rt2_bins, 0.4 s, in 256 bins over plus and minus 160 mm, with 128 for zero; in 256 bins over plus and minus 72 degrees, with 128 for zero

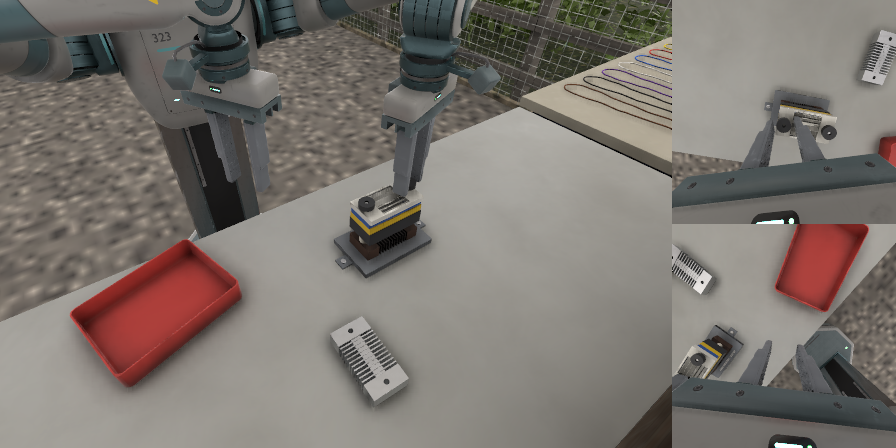R 524 -39 155, 0 0 -100, -83 -55 0, 45. L 631 196 127, 0 0 -100, 38 -92 0, 37. Base. Camera 1005 -153 512, -62 35 -70, 50 87 -1

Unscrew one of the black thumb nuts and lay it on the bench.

0 128 128 128 128 128 128 165 128 128 128 129 128 44 182 128 128 128
